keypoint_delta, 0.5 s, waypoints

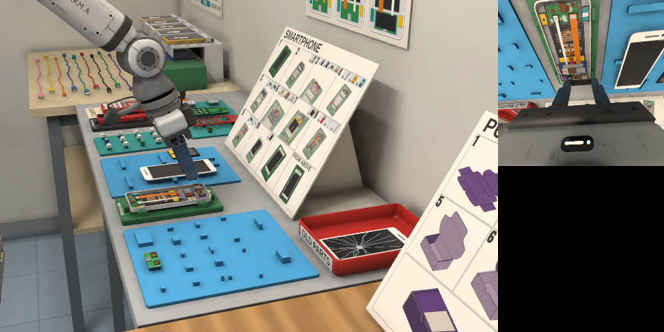R -114 426 1072, 30 95 10, -32 1 95, 40. Base. Camera 492, 0 37 93, 100 0 0

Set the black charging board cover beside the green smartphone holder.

R560534529499500508504499494 B500500500
